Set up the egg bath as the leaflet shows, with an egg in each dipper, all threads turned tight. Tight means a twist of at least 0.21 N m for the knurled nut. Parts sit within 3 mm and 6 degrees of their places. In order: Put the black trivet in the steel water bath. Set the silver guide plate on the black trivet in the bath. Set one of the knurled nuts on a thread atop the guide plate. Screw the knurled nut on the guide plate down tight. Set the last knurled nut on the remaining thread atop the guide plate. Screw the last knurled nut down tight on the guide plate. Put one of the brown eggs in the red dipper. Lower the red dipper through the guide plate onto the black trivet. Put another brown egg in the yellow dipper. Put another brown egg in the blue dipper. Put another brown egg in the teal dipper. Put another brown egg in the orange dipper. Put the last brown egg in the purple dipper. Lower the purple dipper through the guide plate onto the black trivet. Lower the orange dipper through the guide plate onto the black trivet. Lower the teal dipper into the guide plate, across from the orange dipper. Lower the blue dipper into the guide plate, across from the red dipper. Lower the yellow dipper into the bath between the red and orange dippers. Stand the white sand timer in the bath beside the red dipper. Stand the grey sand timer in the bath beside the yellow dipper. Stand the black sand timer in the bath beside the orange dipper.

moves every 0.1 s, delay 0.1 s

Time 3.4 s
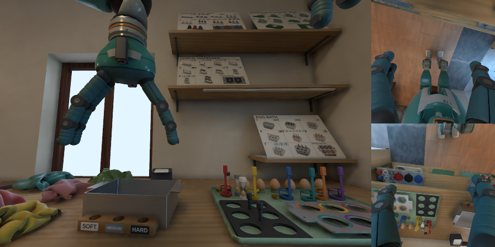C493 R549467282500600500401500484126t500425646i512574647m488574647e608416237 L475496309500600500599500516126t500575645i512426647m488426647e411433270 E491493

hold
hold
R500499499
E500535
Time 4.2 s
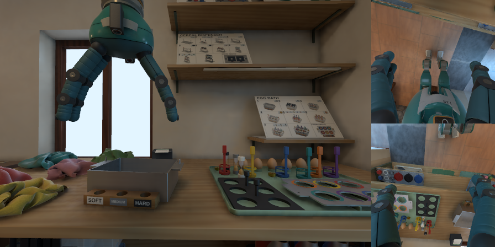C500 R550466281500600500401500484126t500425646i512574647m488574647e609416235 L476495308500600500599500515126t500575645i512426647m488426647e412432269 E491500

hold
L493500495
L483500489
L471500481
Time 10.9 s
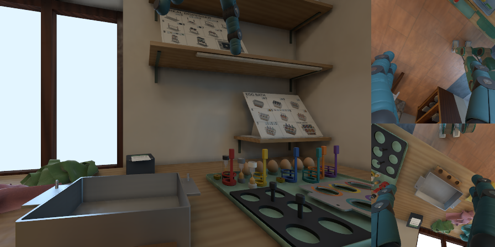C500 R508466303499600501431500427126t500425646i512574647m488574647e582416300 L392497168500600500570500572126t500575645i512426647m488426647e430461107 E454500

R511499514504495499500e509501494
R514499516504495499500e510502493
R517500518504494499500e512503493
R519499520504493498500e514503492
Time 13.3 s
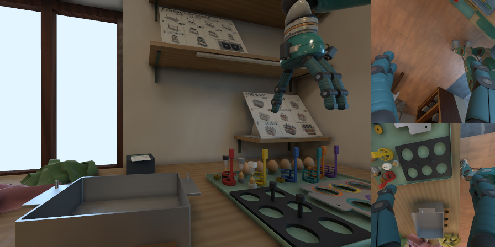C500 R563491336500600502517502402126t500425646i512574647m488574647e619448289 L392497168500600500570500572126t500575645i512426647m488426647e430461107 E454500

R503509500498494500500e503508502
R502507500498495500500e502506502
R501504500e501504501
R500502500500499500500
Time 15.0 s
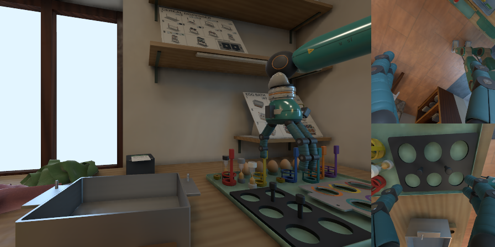C500 R560524349500600499526499403108t500436645i512561647m488561647e615451300 L392497168500600500570500572126t500575645i512426647m488426647e430461107 E454500

R500511499i500501500m500501500
hold
hold
hold
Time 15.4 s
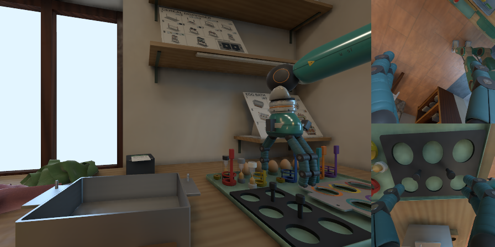C500 R560530349500600500526500404104t500439646i512560647m488560647e614451301 L392497168500600500570500572126t500575645i512426647m488426647e430461107 E454500

R501506501
R502513501
R503518501500501501500
R503519500500501501500t500504500i500497500m500497500
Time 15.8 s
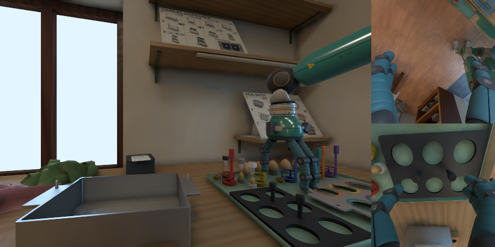C500 R561533349500600500526500403106t500438646i512561647m488561647e614451302 L392497168500600500570500572126t500575645i512426647m488426647e430461107 E454500

R502518500t500512500i500489500m500489500
R501515500i500489500m500489500e498504505
R500508500t500509500i500489500m500489500
Rt500496500i500501500m500501500
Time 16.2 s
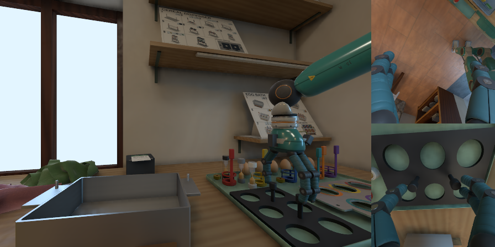C500 R562540349499600500525500403089t500447646i512553647m488553647e613451304 L391497168500600500570500572126t500575645i512426647m488426647e430461107 E454500

Rt500505501i500494500m500494500
Rt500516501i500487501m500487501
R500501500t500523500i500482500m500482500
hold
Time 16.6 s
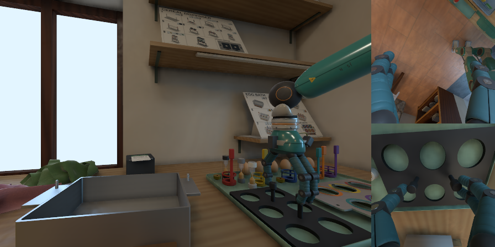C500 R562541349499600500525500403086t500447646i512550647m488550647e613452304 L391497168500600500570500572126t500575645i512426647m488426647e430461107 E454500

Rt500526497i500479498m500479498
Ri500479498m500479498
R500500500t500526497i500478498m500479498
R500493500i500479498
R500484500
R498474499
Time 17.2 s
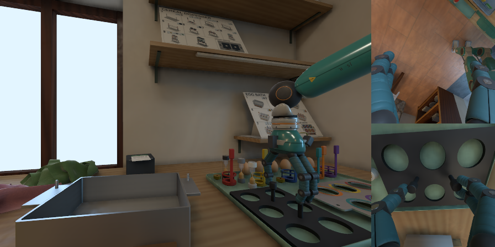C500 R562540349499600500525500403084t500448646i512548647m488548647e613451303 L392497168500600500570500572126t500575645i512426647m488426647e430461107 E454500

R498465498
R498457498e506501490
R498451499e505502491
R499445500e503501495
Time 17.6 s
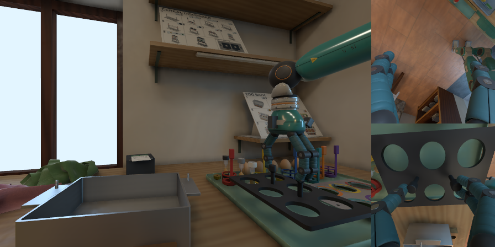C500 R561526348499600500525500403083t500448646i512548647m488548647e615451299 L391497168500600500570500572126t500575645i512426647m488426647e430461107 E454500

R497443500499499500500e500501500
R480455498500492500500
R461474495500484499500
R446490493500477500500
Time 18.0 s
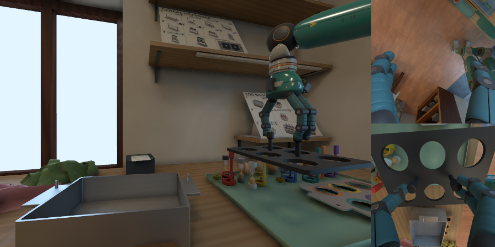C500 R558504348499600500530500405083t500448646i512548647m488548647e615451300 L392497168500600500570500572126t500575645i512426647m488426647e430461107 E454500

R437501491499473500500
R434505490500471500500
R434505490500471500500
R434505491500471501500
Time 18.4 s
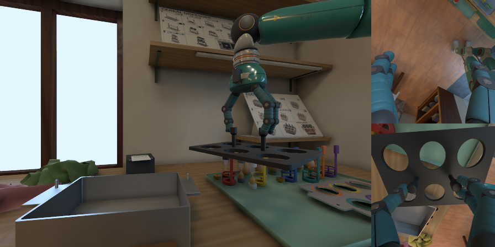C500 R532502344500600500563500423083t500448646i512548647m488548647e602451317 L391497168500600500570500572126t500575645i512426647m488426647e430461107 E454500

R434505491500471501500
R434505490500471500500e442502533
R434505490500471500500e438501527
R434504490500471501500
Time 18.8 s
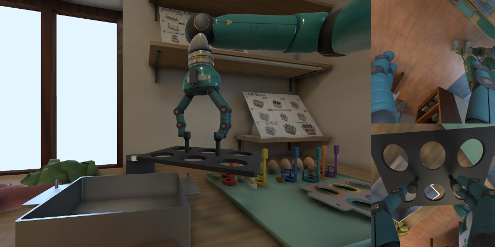C500 R504504340500600499590500457083t500448646i512548647m488548647e578452334 L392497168500600500570500572126t500575645i512426647m488426647e430461107 E454500

R435505490500472501500
R440503491501474501500
R449504493501477501500
R462503495500483501500
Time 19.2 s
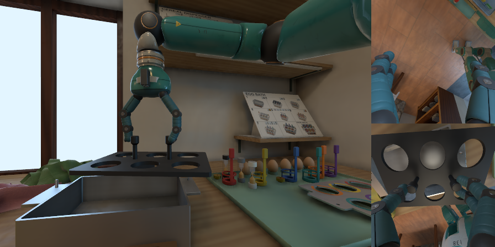C500 R477506336500600500600500497083t500448646i512548647m488548647e551454341 L391497168500600500570500572126t500575645i512426647m488426647e430461107 E454500

R475501496500489501500
R488500498500495501500
hold
hold
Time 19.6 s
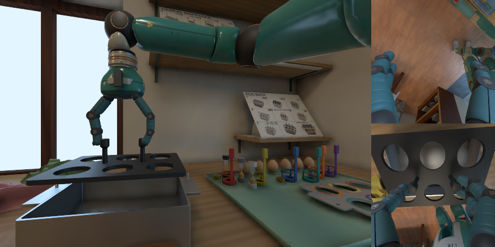C500 R465507334500600500599500516083t500448646i512548647m488548647e539456341 L391497168500600500570500572126t500575645i512426647m488426647e430461107 E454500

hold
hold
R500506500
R501513500
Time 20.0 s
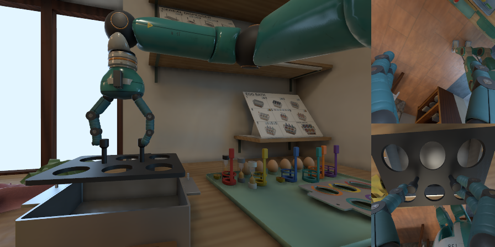C500 R465507334499600500599501515083t500448646i512548647m488548647e539456341 L391497168500600500570500572126t500575645i512426647m488426647e430461107 E454500

R501516501
R500514501
R500513500
R500511499
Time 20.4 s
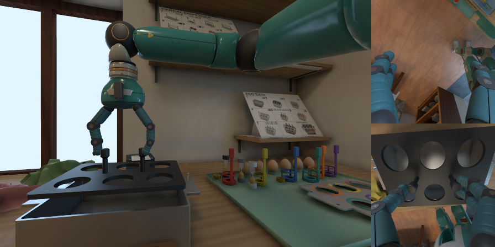C500 R465514334499600500599501515083t500448646i512548647m488548647e540459342 L391497168500600500570500572126t500575645i512426647m488426647e430461107 E454500

R500511500
R500512500
R500512500e500502500
R500510500e500501500
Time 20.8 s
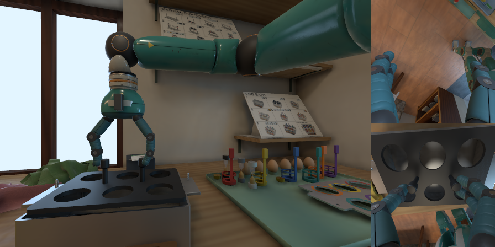C500 R465519334499600500599501515083t500448646i512548647m488548647e540461343 L391497168500600500570500572126t500575645i512426647m488426647e430461107 E454500

R501506500e501501500
Re499500500
hold
hold
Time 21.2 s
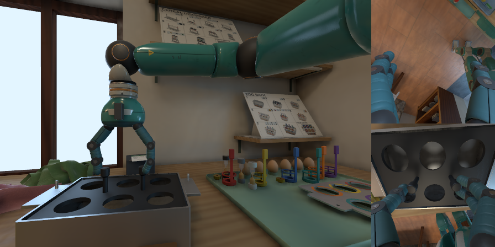C500 R465523334499600500599501515083t500448646i512548647m488548647e540462342 L392497168500600500570500572126t500575645i512426647m488426647e430461107 E454500

R500498500
hold
hold
R500498500
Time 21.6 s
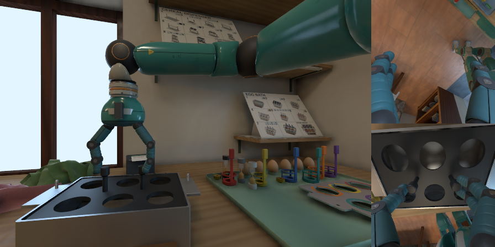C500 R465522334499600500599501515083t500448646i512548647m488548647e540462342 L392497168500600500570500572126t500575645i512426647m488426647e430461107 E454500

hold
hold
hold
R500507500
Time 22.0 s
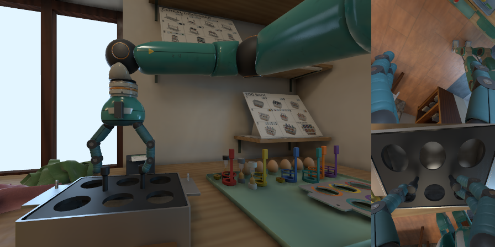C500 R465522334499600500599501515083t500448646i512548647m488548647e540461342 L392497168500600500570500572126t500575645i512426647m488426647e430461107 E454500

R500515499
R501521499499500500500
R500521499
R500519500
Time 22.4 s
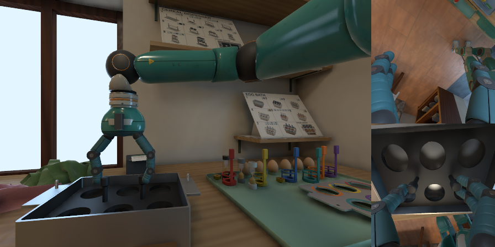C500 R465529334499600499599501515083t500448646i512548647m488548647e540464343 L392497168500600500570500572126t500575645i512426647m488426647e430461107 E454500

R500514499
R500511499
R500509500
R500505500
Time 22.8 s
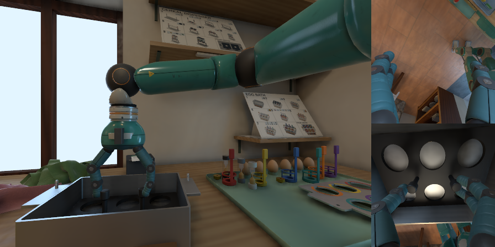C500 R465535334499600499599501515083t500448646i512548647m488548647e539467343 L392497168500600500570500572126t500575645i512426647m488426647e430461107 E454500

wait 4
R500500500
hold
hold
R500501500t500514500i500490500m500490500
Rt500501500i500500501m500500501
Rt500498500i500501500m500501500
Rt500497500i500502500m500502500
Rt500497500i500503500m500503500
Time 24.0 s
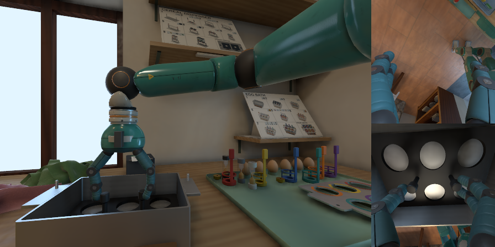C500 R465536334499600499599501515087t500446646i512550647m488550647e539468343 L392497168500600500570500572126t500575645i512426647m488426647e430461107 E454500

Rt500493500i500508500m500508500
Ri500510500m500510500
Rt500496500i500507500m500507500
Ri500502500m500502500
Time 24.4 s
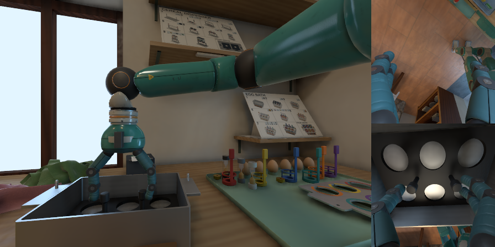C500 R465537334499600499599501515100t500440646i512557647m488557647e539468343 L392497168500600500570500572126t500575645i512426647m488426647e430461107 E454500

Rt500501500
hold
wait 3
R500490500
R503480501500501500500
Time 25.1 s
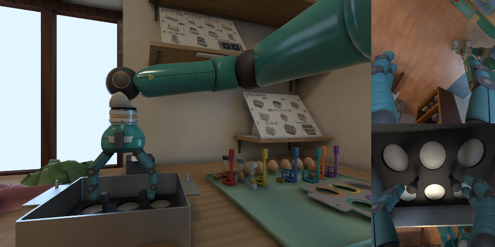C500 R465537334499600499599501515102t500440646i512559647m488559647e539468343 L392497168500600500570500572126t500575645i512426647m488426647e430461107 E454500

R514472503500504500500
R530471505500508500500t500503500i500497500m500497500
R548478509500512500500t500511500i500489500m500489500
R561488512500515499500
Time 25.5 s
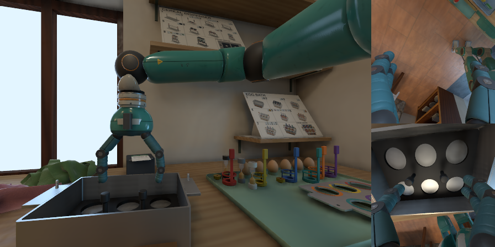C500 R471526335499600499600501509101t500440646i512559647m488559647e546463343 L391497168500600500570500572126t500575645i512426647m488426647e430461107 E454500

R567493513500517499500t500509500i500489500m500489500
R568494512500517500500t500505500i500489500m500489500
R568493512500517500500t500504500i500489500m500489500
R566493512500517499500t500505500i500489500m500489500
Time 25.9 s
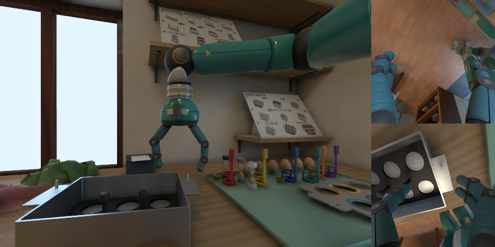C500 R499522340499600500599501485078t500451646i512546647m488546647e574458337 L391497168500600500570500572126t500575645i512426647m488426647e430461107 E454500

R567493512499518499500t500507500i500489500m500489500
R567494513499518499500t500508500i500495500m500495500
R567493513500517499500t500508500i500495500m500495500e544490456
R568493513500517499500t500502499i500497499m500497499
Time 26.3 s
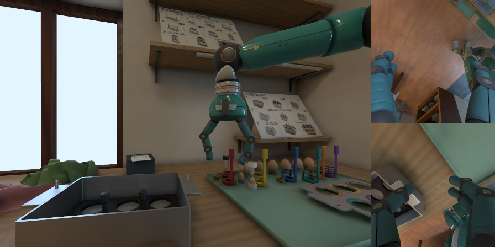C500 R528519346499600500592501460059t500458646i512534647m488534647e598451321 L392497168500600500570500572126t500575645i512426647m488426647e430461107 E454500

R567494513500517500500t500509498i500490498m500490498
R568494513500517499500t500505500i500499500m500499500
R567493512500517499500e520496463
R567493512500517499500t500501501e516498468
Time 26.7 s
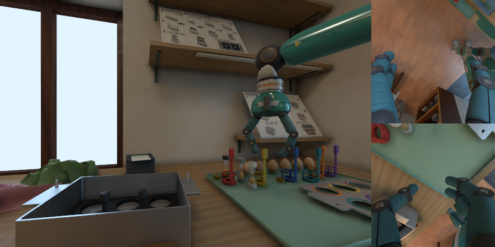C500 R557516352499600500578501438045t500466645i512528646m488528646e612447302 L391497168500600500570500572126t500575645i512426647m488426647e430461107 E454500

R567494513500517499500m500502500e512498474
R567494513500518499500e508498479
R567493512500518499500e505499484
R568494512500517499500e503500490
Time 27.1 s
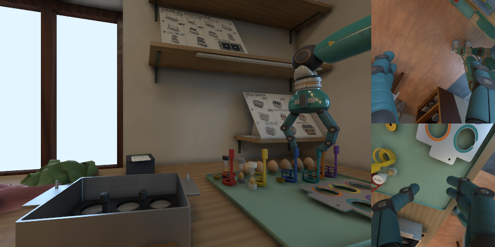C500 R586514357499600500560501420047t500467646i512531647m488531647e618447290 L392497168500600500570500572126t500575645i512426647m488426647e430461107 E454500

R568497513500517499500e502501497
R565504512500517499500e500503504
R557522511500515499500e500507509
R546540509500511498500e499512513
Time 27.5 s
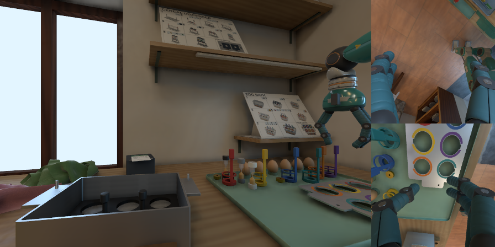C500 R614513362499600500537500407047t500467646i512531647m488531647e619448288 L392497168500600500570500572126t500575645i512426647m488426647e430461107 E454500

R528550506501507498500e500513513
R512552503501503499500e499513512
R502541501e499510510
R499528500e499507507
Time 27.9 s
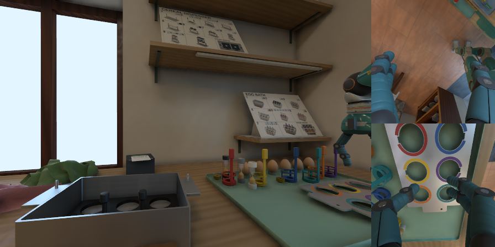C500 R628532365499600500526500403047t500467646i512531647m488531647e618453294 L392497168500600500570500572126t500575645i512426647m488426647e430461107 E454500

R499513500
R500504500
hold
hold
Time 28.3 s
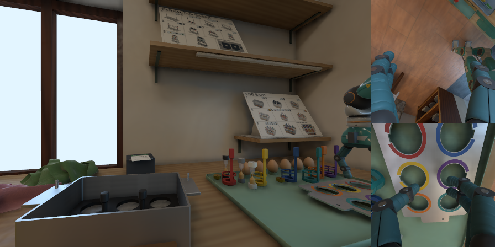C500 R628539365500600500526500403047t500467646i512531647m488531647e618455295 L392497168500600500570500572126t500575645i512426647m488426647e430461107 E454500

R500507500
R501514500500501500500
R501519500500501501500
R501521500
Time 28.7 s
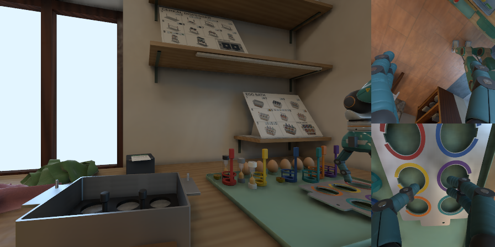C500 R628543365500600500525500403047t500467646i512531647m488531647e618455297 L392497168500600500570500572126t500575645i512426647m488426647e430461107 E454500

R501519500
R501515500
R500508500
hold
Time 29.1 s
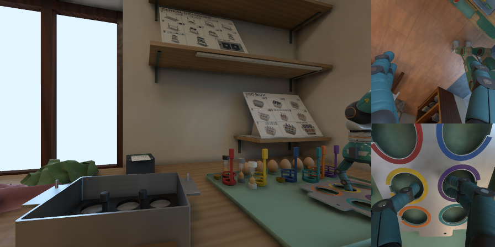C500 R629551365499600500525500403047t500467646i512531647m488531647e617458299 L391497168500600500570500572126t500575645i512426647m488426647e430461107 E454500

hold
Rt500505500i500495500m500496500
Rt500512500i500488500m500488500
Rt500512500i500488500m500488500
Rt500502500i500498500m500498500
